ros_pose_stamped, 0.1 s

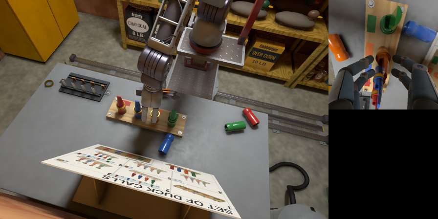R 812 -139 933, 3 -5 -100, 98 19 2, 41, tips 18 -29 147, 18 29 147, -18 27 146, -18 -28 146. Camera 1188 -26 1583, -52 -8 -85, -26 96 6
pose: {position: {x: 0.8122, y: -0.1390, z: 0.9333}, orientation: {x: 0.635, y: 0.772, z: -0.009, w: 0.025}}
gripper: {position: 0.0413}
thumb: {thumb_x: 0.0184, thumb_y: -0.0285, thumb_z: 0.1471}
index: {index_x: 0.0184, index_y: 0.0287, index_z: 0.1470}
middle: {middle_x: -0.0184, middle_y: 0.0269, middle_z: 0.1462}
ring: {ring_x: -0.0184, ring_y: -0.0278, ring_z: 0.1464}

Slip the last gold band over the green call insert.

pose: {position: {x: 0.8122, y: -0.1390, z: 0.9333}, orientation: {x: 0.635, y: 0.772, z: -0.011, w: 0.025}}
gripper: {position: 0.0433}
thumb: {thumb_x: 0.0184, thumb_y: -0.0288, thumb_z: 0.1471}
index: {index_x: 0.0184, index_y: 0.0293, index_z: 0.1469}
middle: {middle_x: -0.0184, middle_y: 0.0291, middle_z: 0.1462}
ring: {ring_x: -0.0184, ring_y: -0.0286, ring_z: 0.1464}
